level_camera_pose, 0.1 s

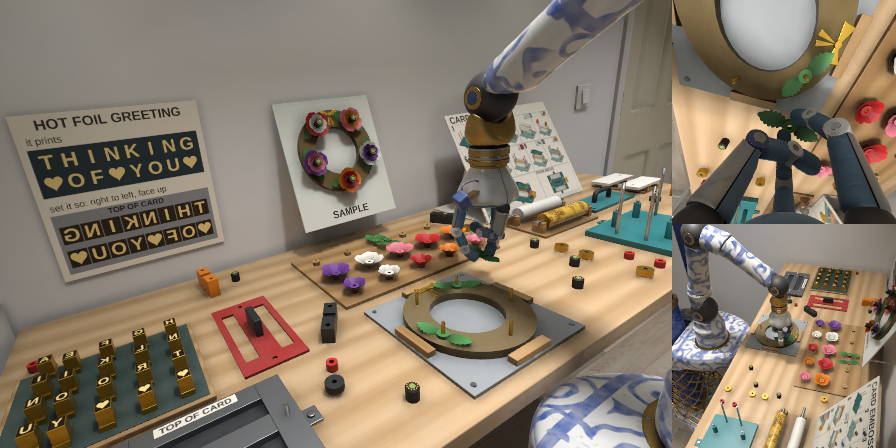R 227 273 585, 0 100 1, -29 0 96, 26, tips 0 29 102, 15 8 148, -15 9 147. Base. Camera 344, -3 32 95, 100 9 0
R557568396500600501471500596026t500500500i500500500m500500500 B500500500

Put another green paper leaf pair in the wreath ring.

R560568386501600500476500597012i495499498m504499498
